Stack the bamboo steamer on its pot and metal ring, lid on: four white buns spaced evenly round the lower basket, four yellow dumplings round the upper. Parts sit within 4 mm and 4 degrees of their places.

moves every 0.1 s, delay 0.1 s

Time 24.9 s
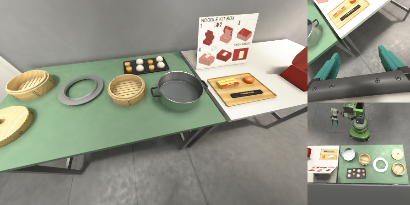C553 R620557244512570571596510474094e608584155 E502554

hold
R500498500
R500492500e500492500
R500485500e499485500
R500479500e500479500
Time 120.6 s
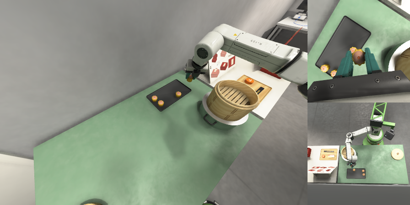C553 R552597373506591541599501485031e614542294 E476552

R533473468
R534476467
R536478466
R537481466
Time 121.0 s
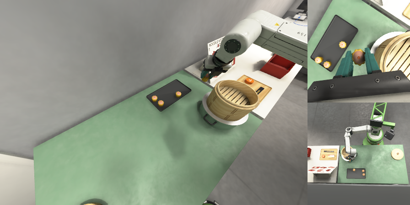C553 R568584358506591541599501485031e628537281 E476552

R537484465
R538490464499499500500
R538495464
R537504465
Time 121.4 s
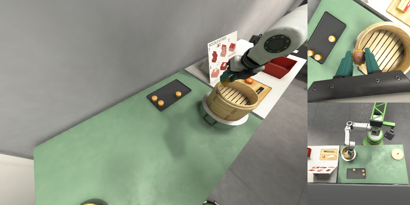C553 R582577345506591541599500485031e639535261 E476552

R533512467
R525516476
R515516485
R507511493
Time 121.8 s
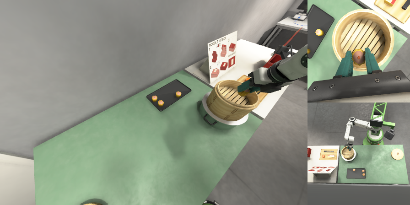C553 R598581329505591541599500486031e645539241 E476552

hold
hold
R500500500
R500501500
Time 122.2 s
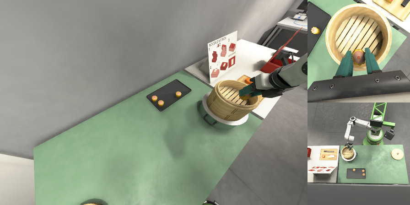C553 R600584328505591540599500486031e645540238 E476552

R500505500
R500511500
R500519500
R500525500
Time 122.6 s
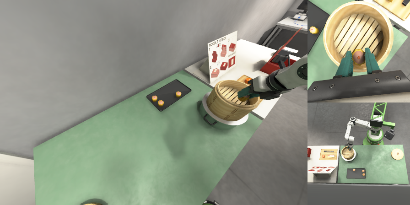C553 R600587328505591540599500486031e645542237 E476552

R500524500
R500520500
R500514500
R500510499500500500514
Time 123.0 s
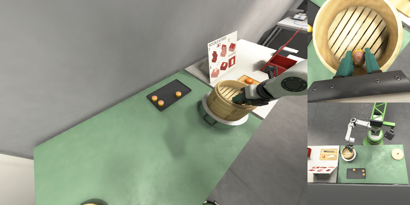C553 R600597328505591540599500486031e644548236 E476552

R500505500
hold
hold
hold
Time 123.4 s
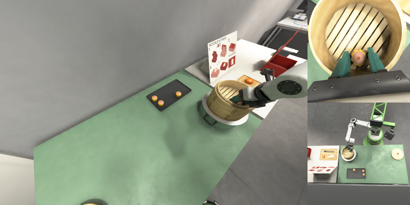C553 R600599328505591540599500486045e644549236 E476552

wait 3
R500491500e500499501
R500480500
R498468500
R493460502
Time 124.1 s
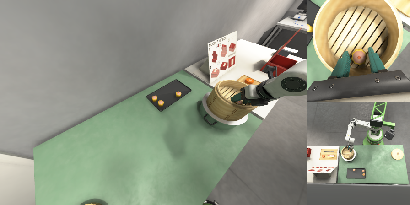C553 R600595328505591540599500486045e644548236 E476552

R477464507
R461476512501501500500
R452489515502501500500
R450499516502501499500
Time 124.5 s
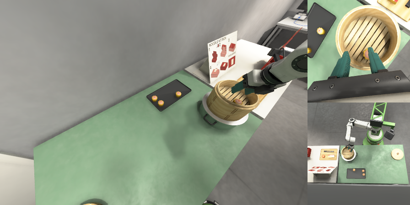C553 R590581331506591541599500486045e643539247 E476552

R449506516502501499500
R449510516503501500500
R451513515
R451516515502500500500
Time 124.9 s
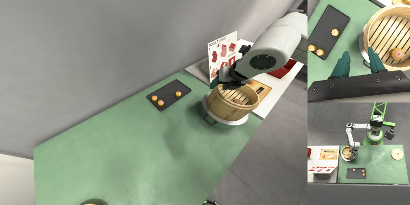C553 R571582337507590543599500484045e635539269 E476552

R452519515503501499500
R453520515
R454522514502500500500
R456525514503501500500
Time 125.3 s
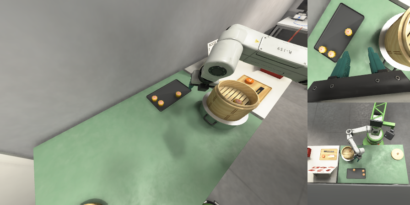C553 R547591344508588546598500483045e620543288 E476552

R457528514503501500500
R458530513502501500500
R461533512502501500500
R463535512503500500500
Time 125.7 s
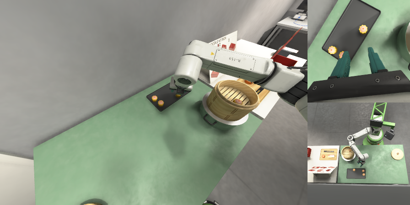C553 R528603350509587549598500481045e603550300 E476552

R467538510503500500500
R471539509
R479534506501500500500
R488525504
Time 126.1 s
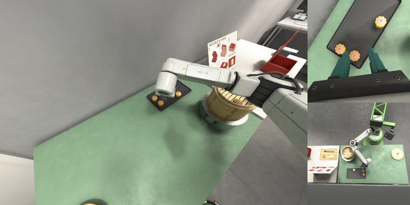C553 R515617354510585551598500480045e588559305 E476552

R495513502
hold
hold
hold
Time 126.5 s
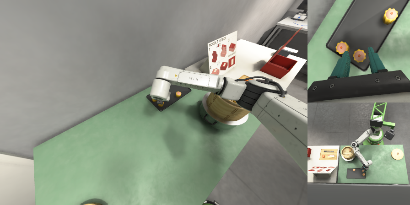C553 R510627356510585552598500481045e584563305 E476552

R499506501500496500500
R498512502500493500500
R499519502500493500500
R500523501500494500497
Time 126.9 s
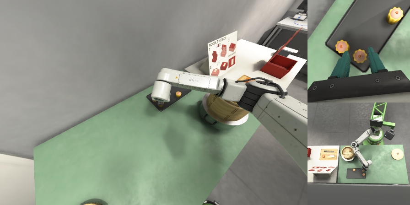C553 R510629356508585552599500486045e584564305 E476552

R500520501500497500496
R500513500
R500506499
R500501500500500500497
